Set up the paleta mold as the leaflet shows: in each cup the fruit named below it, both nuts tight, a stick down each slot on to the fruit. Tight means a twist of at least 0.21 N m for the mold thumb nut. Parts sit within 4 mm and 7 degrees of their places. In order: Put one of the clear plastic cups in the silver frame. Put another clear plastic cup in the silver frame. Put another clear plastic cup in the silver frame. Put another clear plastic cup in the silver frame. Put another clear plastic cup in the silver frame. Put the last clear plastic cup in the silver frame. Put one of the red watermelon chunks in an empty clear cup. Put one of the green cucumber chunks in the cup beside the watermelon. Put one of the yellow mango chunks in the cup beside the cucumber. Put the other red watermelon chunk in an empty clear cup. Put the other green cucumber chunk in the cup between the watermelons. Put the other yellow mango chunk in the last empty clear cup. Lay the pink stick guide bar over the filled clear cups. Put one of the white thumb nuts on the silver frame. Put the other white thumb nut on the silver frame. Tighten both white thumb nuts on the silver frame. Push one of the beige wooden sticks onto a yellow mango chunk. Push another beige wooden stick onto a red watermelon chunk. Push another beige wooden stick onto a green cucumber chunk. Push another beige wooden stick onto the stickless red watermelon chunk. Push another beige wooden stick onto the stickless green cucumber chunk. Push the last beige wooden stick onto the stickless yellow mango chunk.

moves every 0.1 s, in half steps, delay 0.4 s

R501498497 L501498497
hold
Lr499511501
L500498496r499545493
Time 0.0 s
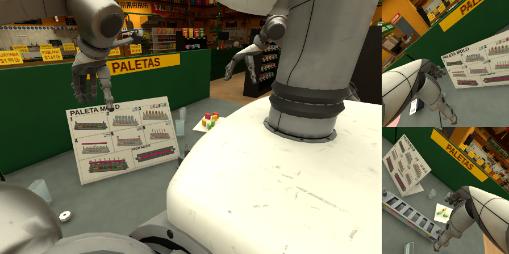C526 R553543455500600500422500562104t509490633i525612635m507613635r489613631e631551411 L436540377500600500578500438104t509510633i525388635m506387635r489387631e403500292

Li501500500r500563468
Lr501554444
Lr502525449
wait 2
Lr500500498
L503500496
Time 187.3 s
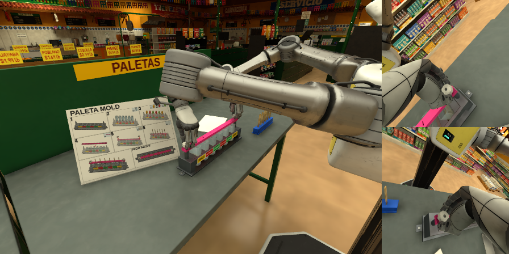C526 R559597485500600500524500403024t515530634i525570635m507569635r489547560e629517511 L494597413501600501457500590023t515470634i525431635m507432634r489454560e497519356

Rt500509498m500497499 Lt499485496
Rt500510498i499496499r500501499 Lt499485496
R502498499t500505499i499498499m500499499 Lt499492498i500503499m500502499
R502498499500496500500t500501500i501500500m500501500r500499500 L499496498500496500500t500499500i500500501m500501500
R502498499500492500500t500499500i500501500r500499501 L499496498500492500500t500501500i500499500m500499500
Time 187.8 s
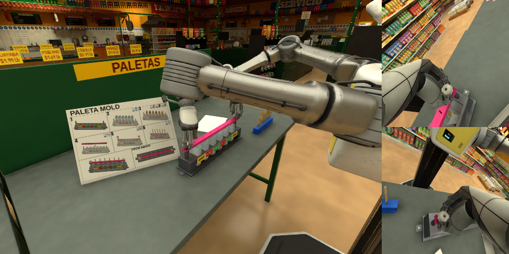C526 R559597485500600500524500403024t515529634i526570635m507569635r489546561e629516511 L494597412500600500481500598023t515470634i525431635m507431634r489454560e498519357

R501498497500490500500t500499500m500501500 L498498496501488502500m500499500
R503498496500476500500t500499500i500501500m500501500 L499498498501474502500t500501500i500499500m500499500
R502498499500454500500t500499500i500501500m500502500 L501498497501454502500i500498500m500498500
R500498500502430499500t499495500i500505500m500505500 L501498497500428500500t499504500i500495500m500495500r500500501
R501498497502404499500t499493500i500508500m500509500r500499504e426498455 L501500497500404500500t499506500i500493500m500491500r500502505e496504484
R500498496502388499500t499495500m500508500r500498507 L501500497500390500500i500493500r500501506
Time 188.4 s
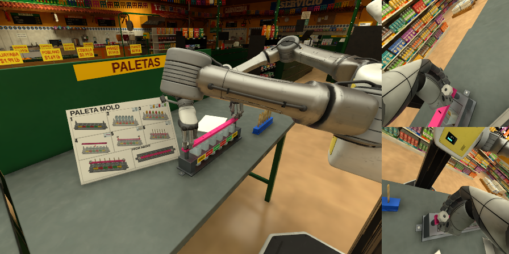C526 R559597485500600500531500405027t515528634i526571635m507570635r489546561e628517510 L494597412500600500473500596027t515473634i525430635m507430635r489454560e498519357

R501498497502384499500i500504500m500504500r500498507 L501496497500386500500t500502500r500501506e495498446
R503496496502384499500r500499505 L501496497502384499500r500501506
R504496498502386499500r500500503e466464459 L502496499503384501500r500501505e500488420
R502498499504386500500r500500502 L504496498503386501500
R503498501504384500500 L504496500503386501500e513474410
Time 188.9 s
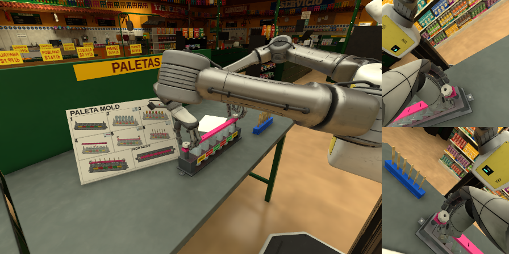C526 R559597485499600499591500458042t514522634i526579635m507580635r489544567e614516502 L494597412500600499411500547041t514479634i526422635m507421635r489455565e497519351

R504498500502384499500 L504498500502384499500
R504496500502384499500 L503496501503384501500e526456424
R502496499503404501500 L503496501504404500500
R502496499500438500500 L504494500504438500500
R503498501500460500500 L504498500503462501500e513470491
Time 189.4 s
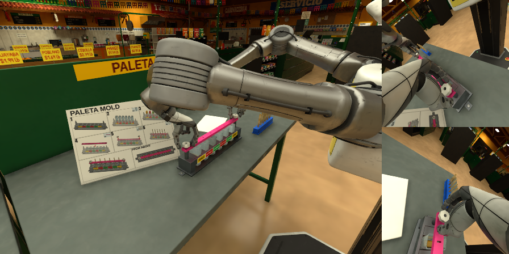C526 R559597484500600500579500561042t514522634i526580635m507580635r489543571e608506493 L494597412499600498418498443041t514478634i526421635m507421635r489456571e498514328

R501500502501468502500 L503500501503468501500
R503498501501470502500 L503498501501470502500
R504496498500470500500 L504496500501470502500
R504498498500470500500e513490503 L504496500501470502500e514456522
R503500501500470500500 L504498500501470502500e509474513
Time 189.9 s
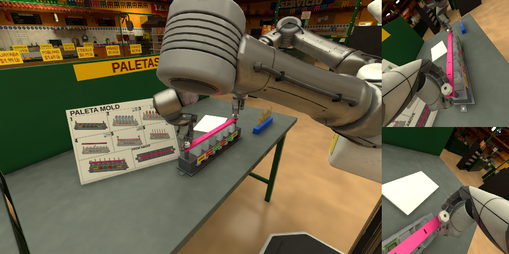C526 R559597484500600500523500597042t514522634i526580635m507580635r489543571e614498494 L494597412501600499471499404041t514478634i526421635m507421635r489456571e504503316

R503498501500468500500 L506500499500468500500
R502498499501464502500 L506500499500464500500
R502498499501464502500 L502498499501462502500
R504498498500464500500 L500496500503462501500
R505498502498464501500 L503496501503464501500
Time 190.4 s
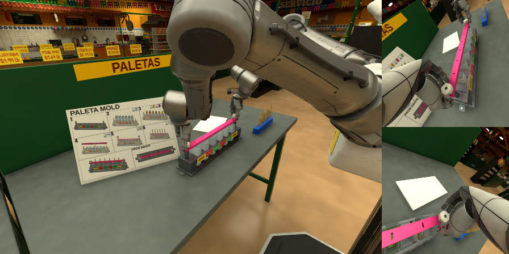C526 R559597485501600500494500600042t514522634i526580635m507580635r489543571e618494496 L494597412500600499500499400041t514478634i526421635m507421635r489456571e507494318

R505498502498460501500 L503498501501460502500
R503498501500434500500 L503498501501434502500
R503498501500404500500e578498534 L503498501500404500500e480520539
R505498502498396501500 L503498501501396502500
R507500501498400501500e571498525 L504498503499400503500e478496590
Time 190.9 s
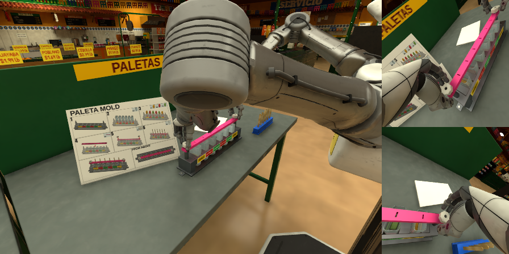C526 R559597484500600500459500591042t514522634i526580635m507580635r489543571e625493499 L494597412500600499534499406041t514478634i526421635m507421635r489456571e505506309

R504500500498416501500 L504500503498408501500
R500496500496436502500 L502500499498414501500
R500496500497450504500 L503498496498418501500e495488597
R499496503499468503500 L504498498496408500500
L504498500496396500500e506486614
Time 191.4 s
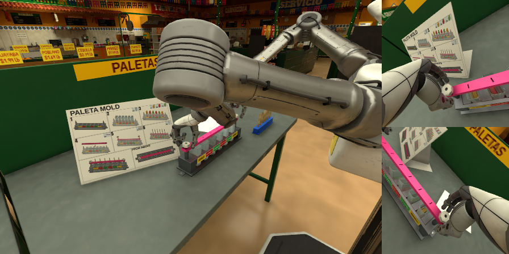C526 R560597484502600501404501528042t514522634i526580635m507580635r489543571e643492506 L494597412501600501594500466041t514478634i526421635m507421635r489456571e500510320

L504498500496404500500e512482599
L504498500496424500500
L504496498497452499500
L503498496497480499500
hold
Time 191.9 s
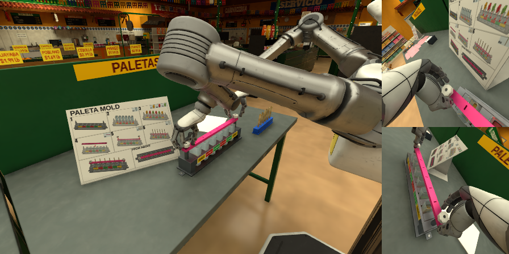C526 R559597485501600501400501497042t514522634i526580635m507580635r489543571e648493508 L494597412500600502586499551041t514478634i526421635m507421635r489456571e499507344

hold
R501500497498502501500t500501500i500499500e499512507 L502498499500504500500t500499500
R501500497498504501500t501505500i500495500m500496500e499512507 L502500499500506500500t501496500i500503500m500503500
R504500498500506500500t501506500m500493500e497510504 L502500499500506500500t501495500i500507500m500507500
R504500498502506499500i500495500e497510504 L502498499500506500500t501495500i500509500m500509500
